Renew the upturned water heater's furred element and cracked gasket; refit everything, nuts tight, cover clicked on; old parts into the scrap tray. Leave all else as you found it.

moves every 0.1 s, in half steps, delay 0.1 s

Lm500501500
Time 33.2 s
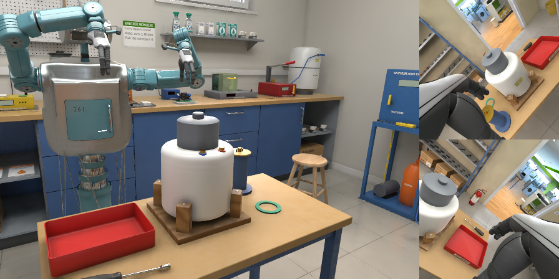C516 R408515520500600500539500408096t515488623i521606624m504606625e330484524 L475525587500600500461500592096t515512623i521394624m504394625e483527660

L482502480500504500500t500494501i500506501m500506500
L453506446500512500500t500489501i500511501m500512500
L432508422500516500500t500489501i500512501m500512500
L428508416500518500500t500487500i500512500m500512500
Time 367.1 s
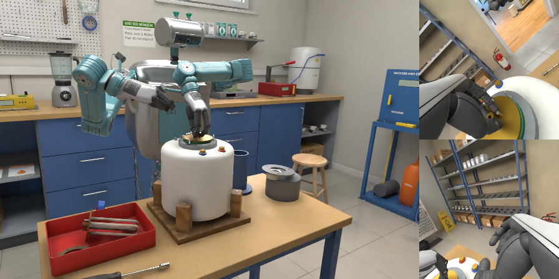C516 R471537460558557558572499430016t517525606i517569608m506544574e407557501 L492562493504600497444505583011t515468624i523444625m501440624e534513561

Lt500502499i500498500m499498500
Lt500502500i500498500m500499500
Lt500503500i500493500m502497500
Lt500504501i500491500m504495501
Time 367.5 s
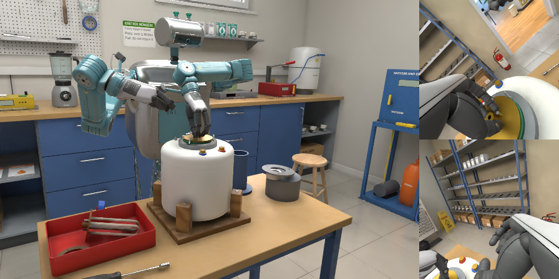C516 R471537460558557558572499430016t517525606i517569608m506544574e407557501 L492563493504600497444505583015t515470624i523442625m501439624e534513561

Lm503495501
Lm503496501
L500496500m502498500
L500480500m502499500
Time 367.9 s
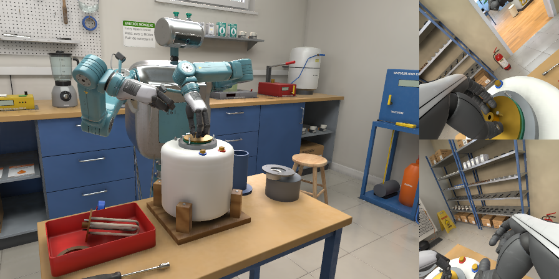C516 R471537460558557558572499430016t517525606i517569608m506544574e407557501 L492563493504600497444505583025t515474624i523433625m505433625e534513561

L500462500
L500454500
L500456500
L500472500
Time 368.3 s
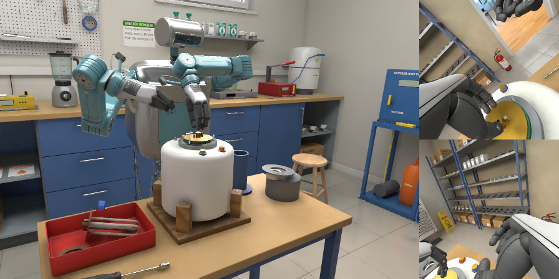C516 R471537460558557558572499430016t517525606i517569608m506544574e407557501 L492555493503600496444505583026t515474625i523433625m506433625e534510562

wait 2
L500500500
hold
Rt501500501i500501502m500500501
Rt501495508i500508510m499501510
Rt502484516i500522517m499513534
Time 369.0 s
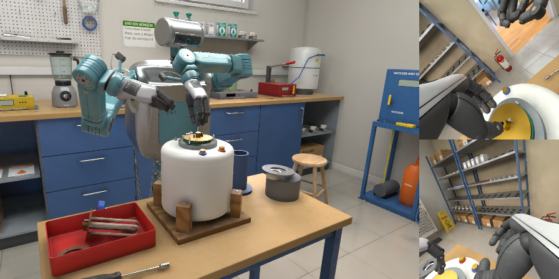C516 R471537460558557558572499430017t517525607i517569609m506544575e407557501 L492552493504600497444505583026t515474625i523433625m506433625e533509562

Rt499473517i504532514m499543548
Rt497469509i506527506m501558540
Rt499477501i504512500m501552519
Rt498488498i504505499m501527503
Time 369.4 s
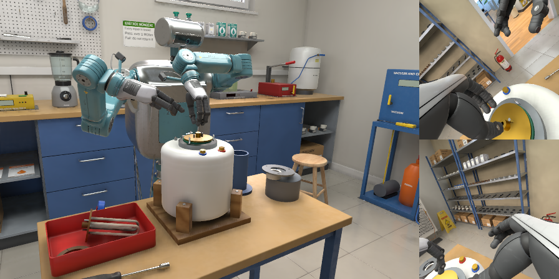C516 R471537460558557558572499430085t516496625i521603625m505588625e407557501 L492553493504600497444505583026t515474625i523433625m506433625e533509562

Rm501510499
hold
hold
Rm500501500
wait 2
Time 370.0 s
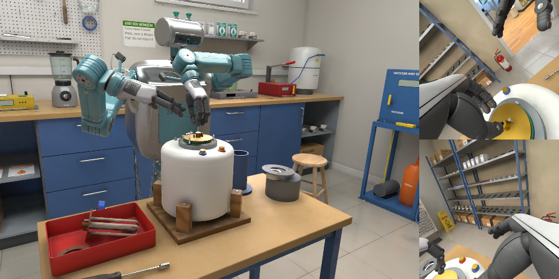C516 R471537460558557558572499430096t515488623i524604625m507606625e407557501 L492553493504600497444505583026t515474625i523433625m506433625e533509562

Re488496497
Re465488495
Re451480495
Re449474497
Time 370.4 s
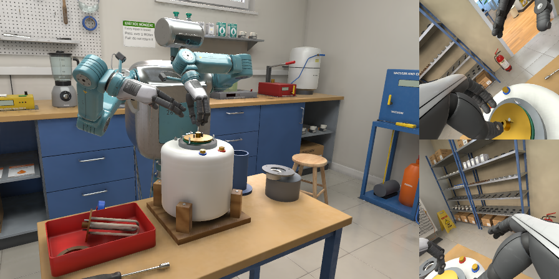C516 R471538460557557558572499430096t515488623i524604625m507606625e403556501 L492553493503600497444505583026t515474625i523433625m506433625e533509562

Re451470497
R500500500e454470498
R500500500e458466498
Re462466500
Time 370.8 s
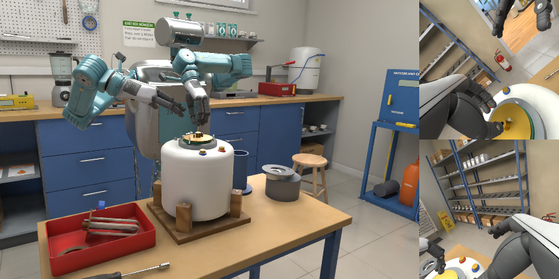C516 R471537460557557558572499430096t515488623i524604625m507606625e393550500 L492553493504600497444505583026t515474625i523433625m506433625e533509562

R500498500500500500500e466462499
R500500500e468462501
Re472462501
Re476464502 Le500492502
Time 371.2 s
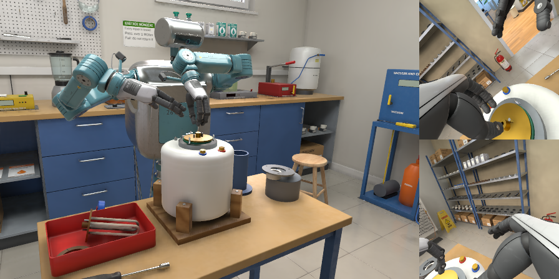C516 R471537460557557559572499430096t515488623i524604625m507606625e386542500 L492553493504600497444505583026t515474625i523433625m506433625e533509562

hold
hold
hold
hold
hold
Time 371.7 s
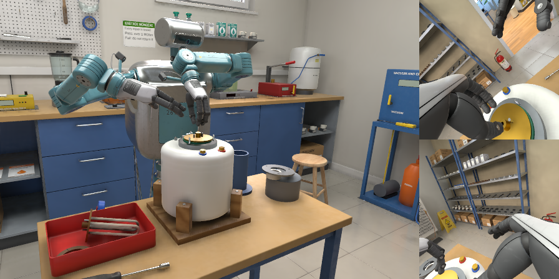C516 R471537460557557558572499430096t515488623i524604625m507606625e383537500 L492553493503600497444505583026t515474625i523433625m506433625e533508562

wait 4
R537512525494502505500t500508502i500497501m500497500 L534518523498496502500t501503500i501497500m500497500
R573524551491504511500t500513502i500491501m500491500 L570534544496492504500t501505500i501495500m500495500
R595528565487504513500t500515501i500488500m500488500e520496494 L592544556495490507500
R593528565487504513500t500511500i500490500m500488500e527490491 L590544556497490506500t500503500i500497500
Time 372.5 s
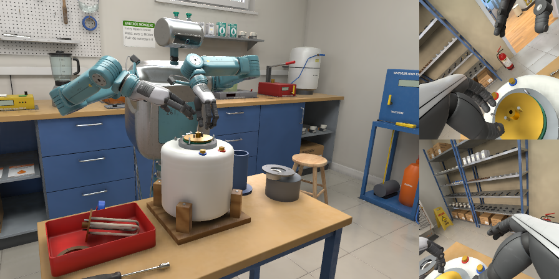C516 R481541467555563555571500429087t515497625i524598626m506601625e384538500 L501557499502600495441505581032t515477625i524430625m506430625e542510565

R586528564487504511500t500509499i500491499m500488500 L586542554497490506500
R588530562487504511500t500510500i500489500m500488500 L585544552497490506500e580520559
R590530562487504511500t500513500i500489500m500488500 L588542554496490504500
R588532562487504513500t500513500i500488500m500488500 L588542554496490504500
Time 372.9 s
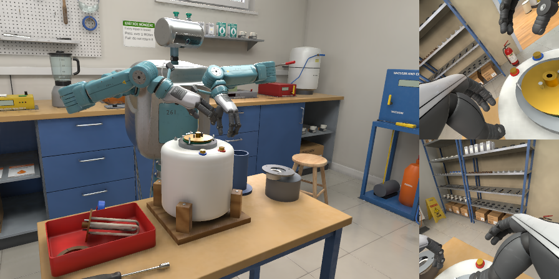C516 R500547479550572547569500427061t515510624i524585625m506586625e392536498 L520566510497600491435505576036t515479625i524428625m506428625e561515576

R584540560489504513500t500510500i500489500m500488500 L586544554497490506500
R582546556489504513500t500501500i500498500m500498500 L588544554497490506500
R577556553487504513500i500499500m500499500e576500501 L588542554496490504500e554526585
R573562551487504513500t500499500i500499500m500499500e579504505 L586542554496490504500e547522590
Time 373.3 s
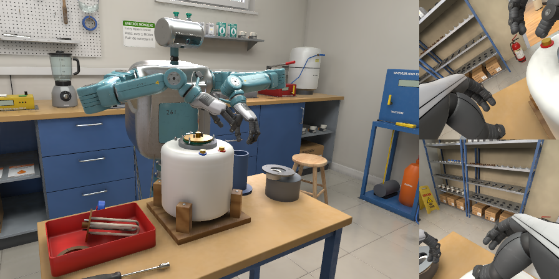C516 R518557491544581540567500425041t515519625i524575626m506576625e407536496 L538575521494599488430504571036t515479625i524428625m506428625e576521592

R571568549487504511500t501504499i500495499m500495499e579512511 L586544554497490506500e539524593
R571572549487504511500t500502500i500498500m500498500e584518518 L588544554497490506500
R571574549489504513500t500503500i500499500m500499500e587518524 L588542554496490504500
R569574550489504513500t500506500i500498500m500498500 L586542554496490504500
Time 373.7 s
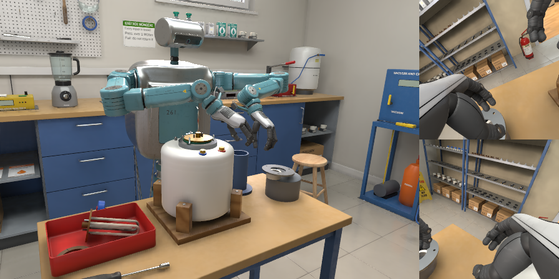C516 R533571501537588531565500424038t515520624i524573625m506573625e424538498 L557585532491598485425503566036t515479625i524428625m506428625e585526611

R569576548487504513500t500501500i500499500m500499500 L585544552497490506500
R569574548487504513500 L588544554497490506500
R569574550487504513500 L588544554496492504500
R569574548489504513500 L585542552496492504500
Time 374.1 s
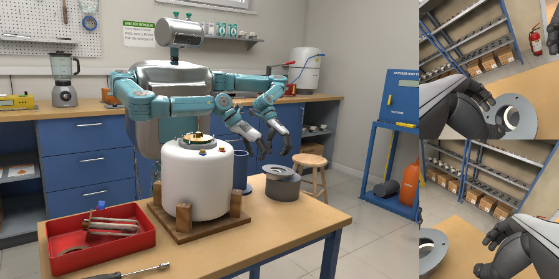C516 R548588511528593523563500422035t515522624i524572625m506572625e444543505 L575594543488597481420502560036t515479625i524428625m506428625e588531631

R560574540489504511500e579518569 L575546547496492504500
R547568534491502509500 L560546538496492504500
R526542520 L532530521
L511510507
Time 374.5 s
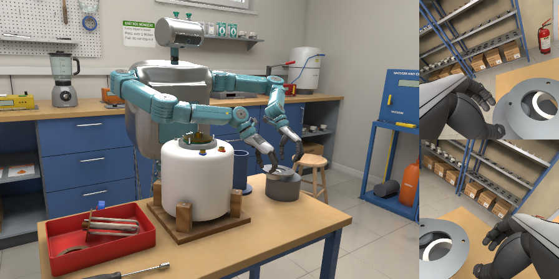C516 R559602519521597516561500421035t515521624i524572625m506572625e460547519 L590603551486597478417500556036t515479625i524428625m506428625e587534644

hold
hold
hold
R500508500497502506500 L498516498497500506500
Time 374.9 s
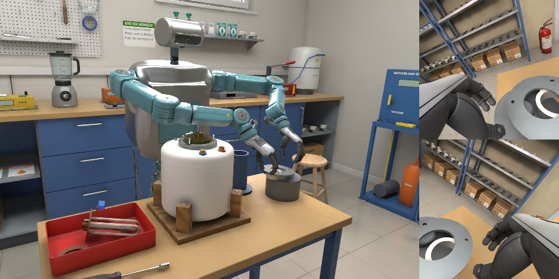C516 R560603519521597516561500421035t515521624i524572625m506572625e462548521 L590603552486597478417500556036t515479625i524428625m506428625e587534645

R498516500493502511500 L498532498493500511500
R498524502495500509500 L500536500
R498526500 L498530500e501504492
R502522502 L496522496e502500484
